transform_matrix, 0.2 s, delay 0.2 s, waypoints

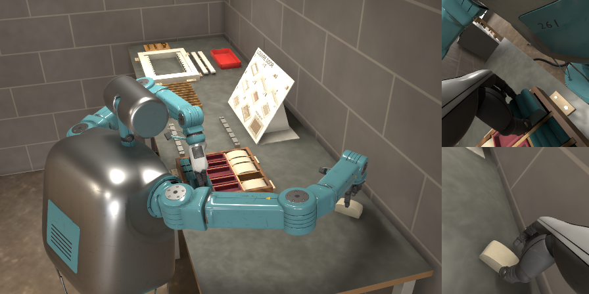R 663 -426 58, -1 0 -100, 97 25 -1, 32, tips 15 15 125, 15 79 125, 7 44 74. L 350 -50 87, 15 3 -99, 48 87 10, 30, tips 15 -15 124, 15 -75 125, 6 -45 63. Base. Camera -452 -1002 978, 59 62 -52, 72 -69 -2
right matrix: -0.253 0.968 -0.006 0.663 0.968 0.253 0.001 -0.426 0.002 -0.005 -1.000 0.058; gripper: 0.032; thumb: 0.015 0.015 0.125; index: 0.015 0.079 0.125; middle: 0.007 0.044 0.074
left matrix: -0.866 0.476 0.153 0.350 0.487 0.873 0.035 -0.050 -0.117 0.105 -0.988 0.087; gripper: 0.030; thumb: 0.015 -0.015 0.124; index: 0.015 -0.075 0.125; middle: 0.006 -0.045 0.063
base: 0.000 0.000 0.000

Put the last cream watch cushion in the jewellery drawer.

right matrix: -0.253 0.968 0.004 0.663 0.968 0.253 0.003 -0.425 0.002 0.005 -1.000 0.038; gripper: 0.024; thumb: 0.015 0.019 0.125; index: 0.015 0.073 0.125; middle: 0.007 0.044 0.073
left matrix: -0.871 0.469 0.144 0.349 0.478 0.878 0.027 -0.050 -0.114 0.093 -0.989 0.073; gripper: 0.015; thumb: 0.016 -0.027 0.123; index: 0.016 -0.065 0.124
